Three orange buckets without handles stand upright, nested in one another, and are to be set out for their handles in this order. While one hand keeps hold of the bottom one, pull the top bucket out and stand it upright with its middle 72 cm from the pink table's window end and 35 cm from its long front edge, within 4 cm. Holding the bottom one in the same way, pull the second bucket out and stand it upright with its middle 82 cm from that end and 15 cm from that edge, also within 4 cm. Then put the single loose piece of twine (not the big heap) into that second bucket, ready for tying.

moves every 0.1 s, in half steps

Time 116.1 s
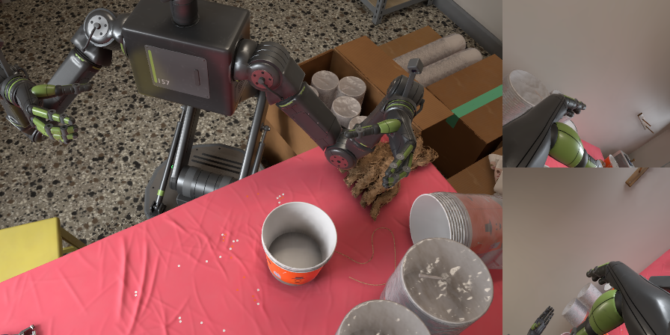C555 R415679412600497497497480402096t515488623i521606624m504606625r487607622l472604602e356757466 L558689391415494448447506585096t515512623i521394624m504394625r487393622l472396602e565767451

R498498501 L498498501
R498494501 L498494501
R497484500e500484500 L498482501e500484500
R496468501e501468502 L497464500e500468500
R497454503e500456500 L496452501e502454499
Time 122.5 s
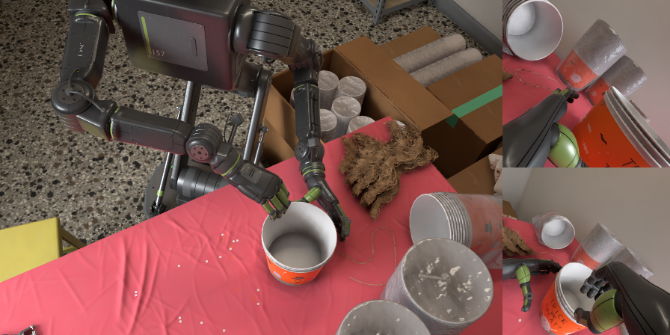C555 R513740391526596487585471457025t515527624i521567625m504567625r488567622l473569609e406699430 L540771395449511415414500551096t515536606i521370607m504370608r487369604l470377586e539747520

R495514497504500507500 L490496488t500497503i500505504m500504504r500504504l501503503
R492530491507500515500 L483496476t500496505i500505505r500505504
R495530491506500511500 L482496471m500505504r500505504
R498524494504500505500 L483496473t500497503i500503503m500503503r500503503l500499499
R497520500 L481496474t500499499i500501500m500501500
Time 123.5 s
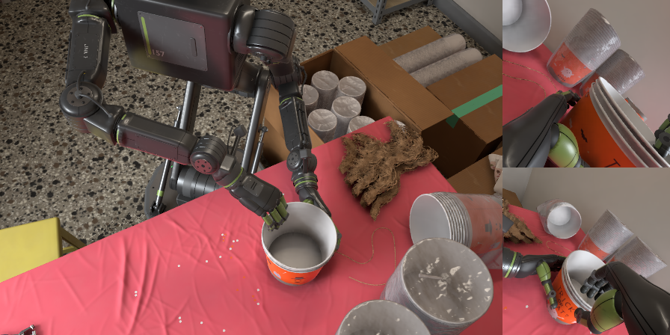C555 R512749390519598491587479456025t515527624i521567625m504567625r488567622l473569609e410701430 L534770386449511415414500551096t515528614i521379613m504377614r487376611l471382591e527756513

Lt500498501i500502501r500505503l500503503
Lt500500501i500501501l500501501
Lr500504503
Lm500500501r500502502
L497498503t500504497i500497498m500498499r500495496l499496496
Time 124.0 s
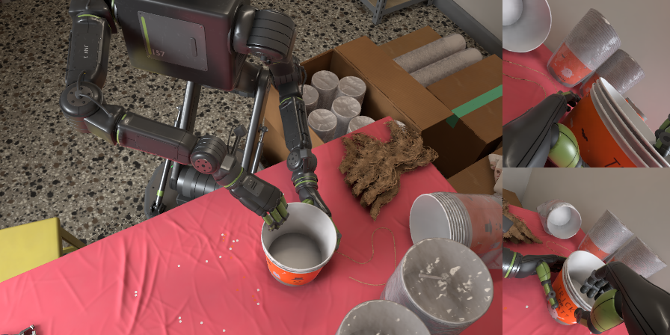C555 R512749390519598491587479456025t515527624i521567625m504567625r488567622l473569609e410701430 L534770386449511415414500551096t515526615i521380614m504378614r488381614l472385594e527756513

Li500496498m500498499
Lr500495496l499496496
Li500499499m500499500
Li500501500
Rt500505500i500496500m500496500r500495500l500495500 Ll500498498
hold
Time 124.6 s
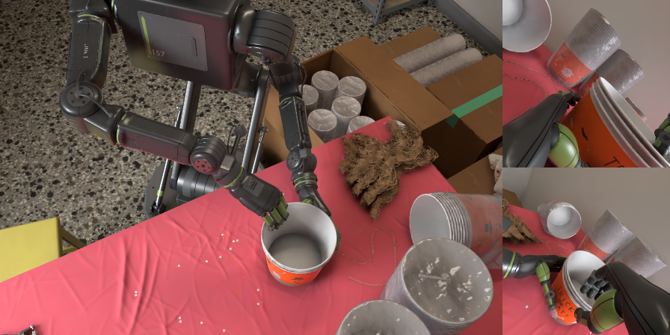C555 R512749390519598491587479456023t515528624i521566625m504566625r488566622l473568609e410701430 L534770386449511415414500551096t515530612i521377612m504376614r487376610l471381591e527756513

Ri500496500m500496500r500495500l500495500
Rt500504500i500495500m500496500r500494500l500495500
Rm500496500r500495500l500495500
Rt500504500i500495500m500496500r500494500l500495500
Rt500504500i500495500m500496500r500494500l500494500
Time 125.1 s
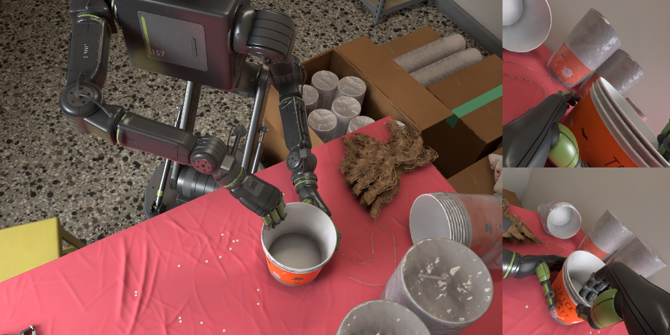C555 R512749390519598491587479456011t515534624i521559625m504560625r488558622l472560609e410701430 L534770386449511415414500551096t515530612i521377612m504376614r487376610l471380589e527756513

Rt500504500i500495500m500496500r500494500l500495500
Rt500504500i500495500m500495500l500495500
Rt500504500i500499500m500495500
Rt500499500m500495500
Rt500506498i500495498m500500499r500498499l500497500
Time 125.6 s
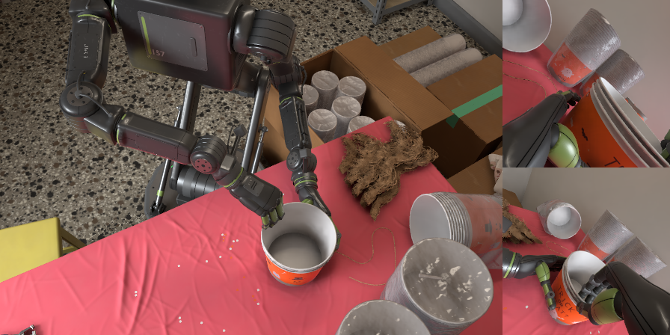C555 R512749390519598491587479456002t515537625i521556626m504552625r487552622l472553609e410701430 L534770386449511415414500551096t515530612i521377612m504376614r487376610l471380589e527756513

Rt501514495i499491497m500500499r500497499
Rt502521492i499488496m500498498
Rr501497499
Ri499487495m500497498r501496498
Rr501495498
Rr501496498
hold
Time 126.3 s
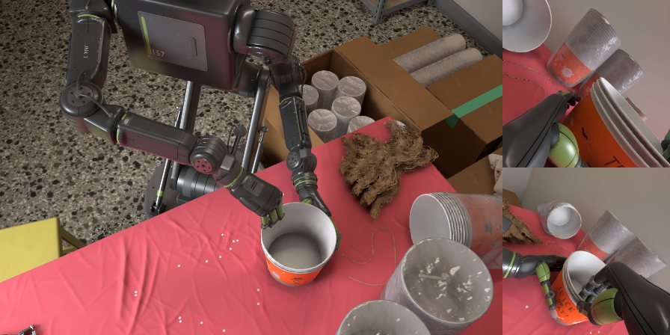C555 R512749390519598491587479456000t516539624i520554626m504552624r488551622l472551609e410701430 L534770386449511415414500551096t515530612i521377612m504376614r487376610l471380589e527756513

hold
Lt500496503i500504503m500505504r500504504l501505505
hold
Li500504503m500505504r500505504l501505505
Lt500498501i500504503m500505503r500506503l500504503
Lt500498501i500499500
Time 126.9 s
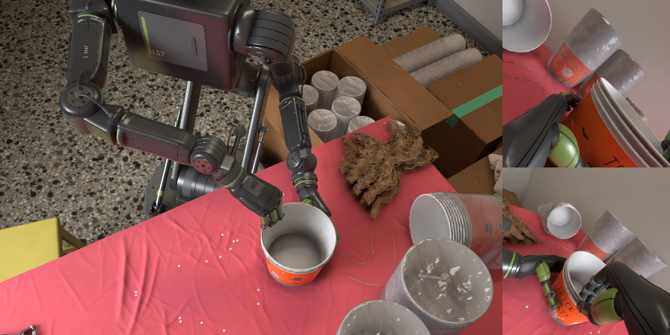C555 R512749390519598491587479456000t516539624i520554626m504552624r488551622l472551609e410701430 L534770386449511415414500551096t515526615i521381615m504382618r488381615l472386595e527756513

Lt500498501i500498499m500501500
Lt500497502
Lt500499501i500502501m500501500r500503503l500503502
Lt500501499
Rt500519493m500498500r500498499 Li500503502m500502502r500503502l500503503
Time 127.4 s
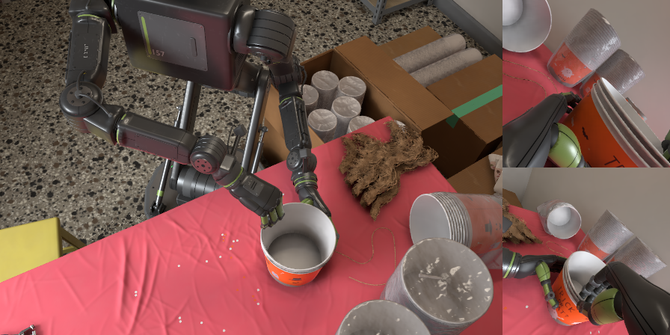C555 R512749390519598491587479456000t516539624i520554626m504552624r488551622l472551609e410701430 L534770386449511415414500551096t515524617i521380616m504382618r488386618l472390598e527756513

Lt500500499
Li500502501m500502501r500502501l500501501
Lr500501500
hold
Lr500501500
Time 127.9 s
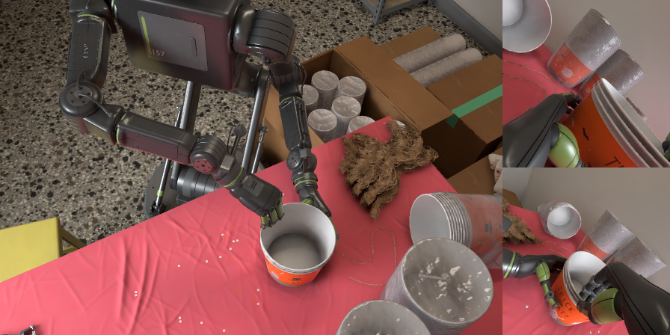C555 R512749390519598491587479455000t516539624i520554626m504551624r488551622l472551609e410701430 L534770386449511415414500551096t515524616i521382616m504383619r488387618l472393601e527756513

R498496501 Lr500499500
R498488501497500497500
R498476501496500493500 L497498500
R498464501495500491500 Lr500501500
R496454501494500489500 L497498500
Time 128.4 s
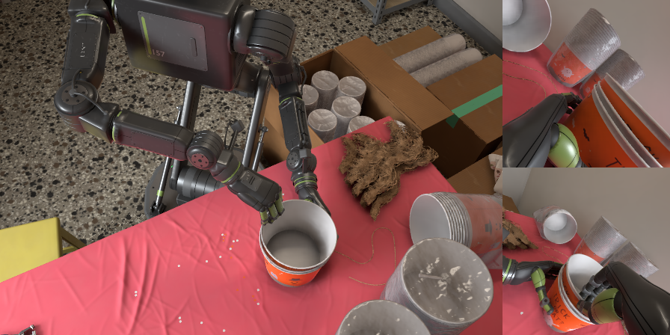C555 R512743390524596488586473456000t516540624i520554626m504551624r488551621l472551609e408700430 L534770386449511415414500551096t515524616i521382617m504384620r488387618l472393601e527756513

R496440501494500489500
R496426501495500491500 L497498500
R497418503496500493500 Lr500499500
R497414503496500493500t499517493m501498499e489442496 L499498498
R496414501495500491500e489438499
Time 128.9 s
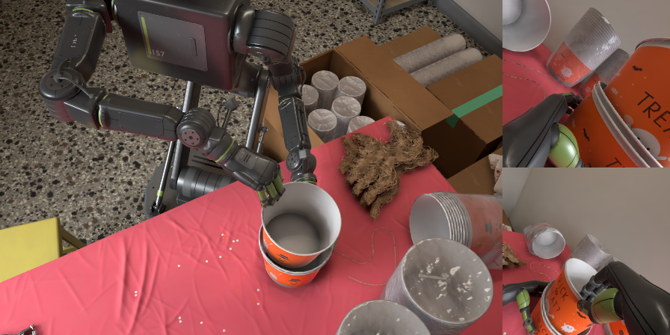C555 R512722390532593484583464458000t516541624i520554626m504551624r488551622l472551609e403690429 L533770385449511415414500551096t515524616i521382617m504384620r488386618l472393600e527757513

R496420501496500493500e490438503 Lr500501500e499502498
R497430503496500493500e495442504 L497498500
R497450503e494462505 Lr500498498l500494496
R498472501e501484502
Re503498500
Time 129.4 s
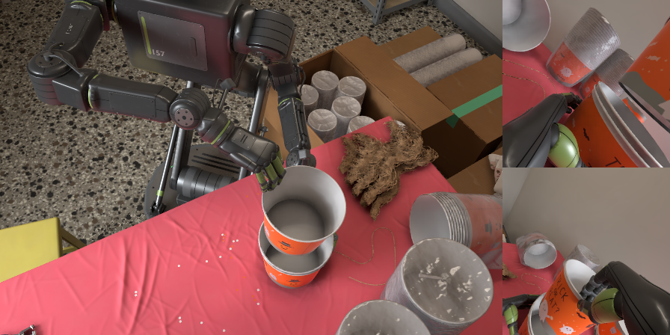C555 R512709390536592482582460458000t516541624i520554626m505552624r488551622l472551609e401678430 L533770385449511415414500551096t515524616i521382617m504384620r487385617l472390598e526757512

R499498498500500497500
R497498500 Lr500499500
hold
R493498498499502498500
R475498485497508497500
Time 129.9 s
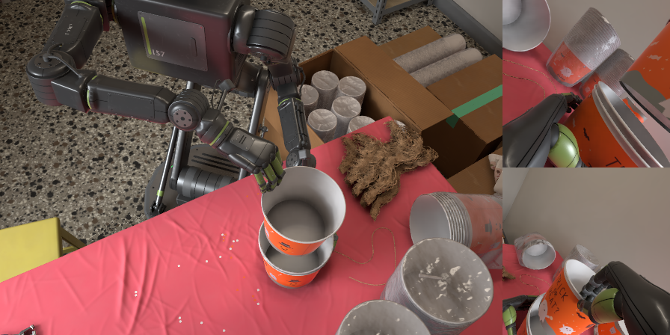C555 R511709389537591481581459458000t516541624i520554626m505552624r488551622l472551609e401678430 L533770385449511415414500551096t515524616i521383617m504384620r487384616l472388597e526757512

R453500468498518494500
R434502454495526491500
R423506447494528489500
R422514445495528491500
R426524447496528493500
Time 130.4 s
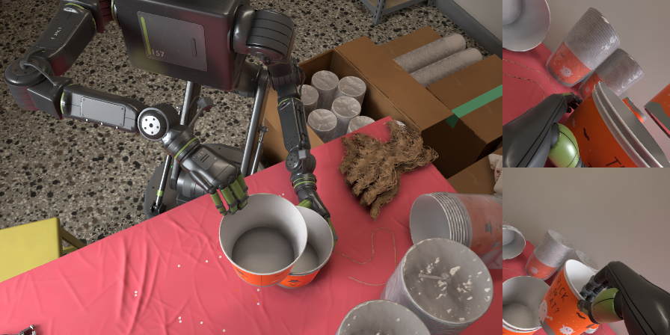C555 R492711375538587468564451442000t516541624i520554626m505552624r488551622l472551609e388684431 L533770385449511415414500551096t515524616i521383617m504384620r487384616l472388597e526757512

R429538452496524495500t499516493m500497498
R435552455497520500500
R442564457497514503500
R449570459498510504500
R451574460499508506500
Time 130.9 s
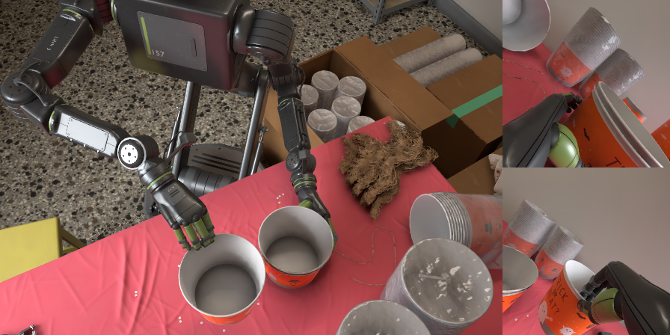C555 R476728362532587461555450434000t516541624i520554626m504551624r488551622l472551609e380697434 L533770385449511415414500551096t515524616i521383617m504384620r487384616l472388597e526757512

R455574457499508506500
R454572453500508503500
R456566453498508501500
R459562456500506503500 L497498500l499503502
R469548466500504503500t498515494i500487495
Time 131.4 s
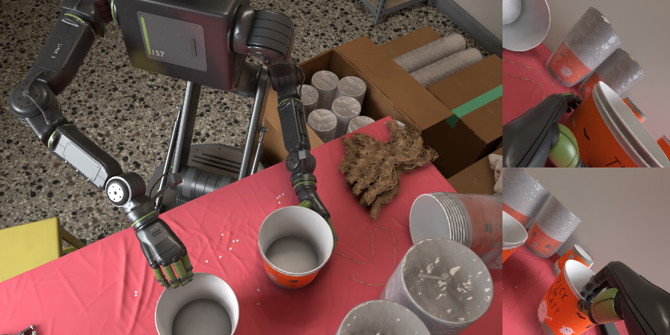C555 R464747349526588460553452430000t516541624i520554626m504551624r488551622l472551609e381705435 L533770385449511415414500551096t515524616i521383617m504384620r487384616l472391599e526757512

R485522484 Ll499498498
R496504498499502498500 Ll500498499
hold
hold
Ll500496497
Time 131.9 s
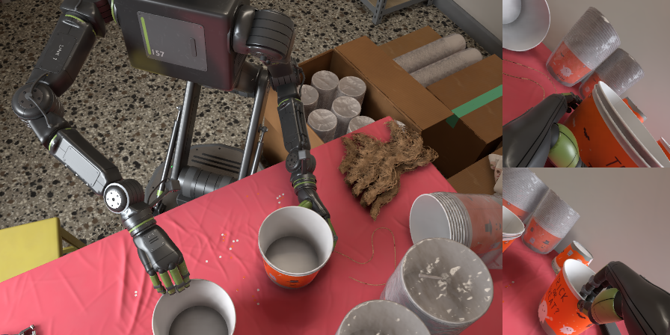C555 R463749348526587459552451430000t515541624i521554626m504551624r488551622l472551609e382707435 L533770385449511415414500551096t515524616i521383617m504384620r487384616l472391599e526757512

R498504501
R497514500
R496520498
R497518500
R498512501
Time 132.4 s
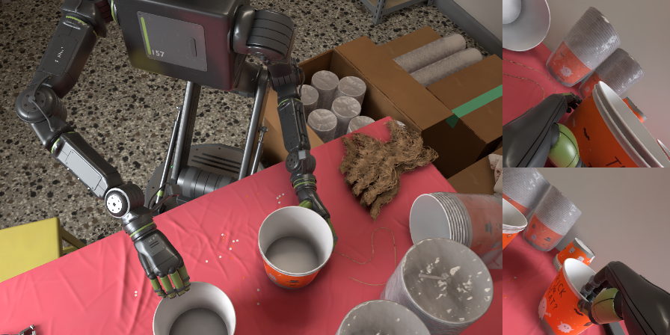C555 R462754348526587459552452430000t515541624i521553626m504551624r488552622l472551609e383709436 L533770385449511415414500551096t515524616i521383617m504384620r487384616l472387596e526757512

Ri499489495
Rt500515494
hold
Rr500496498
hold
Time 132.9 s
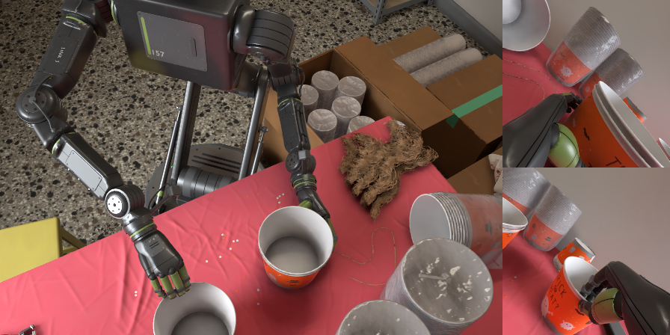C555 R462754348526587459552451430000t514541624i521553625m504551624r487552622l472551609e383710436 L533770385449511415414500551096t515524616i521383617m504384620r487384616l472387596e526757512

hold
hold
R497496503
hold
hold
